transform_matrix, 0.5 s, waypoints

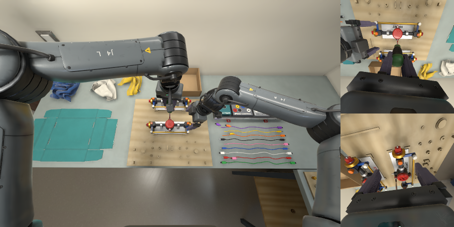R 466 -103 135, 0 34 -94, -100 1 0, 94. L 488 1 274, 1 0 -100, 16 99 0, 28. Base. Head 0 66. Camera 219 0 764, 41 0 -91, 0 -100 0
right matrix: -0.010 -1.000 -0.002 0.466 -0.939 0.008 0.345 -0.103 -0.345 0.005 -0.939 0.135; gripper: 0.094
left matrix: -0.986 0.165 0.010 0.488 0.165 0.986 -0.001 0.001 -0.010 0.001 -1.000 0.274; gripper: 0.028
base: 0.000 0.000 0.000
head: -0.002 1.152

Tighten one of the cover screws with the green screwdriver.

left matrix: -0.496 0.868 0.002 0.488 0.868 0.496 -0.010 0.001 -0.009 -0.003 -1.000 0.268; gripper: 0.000
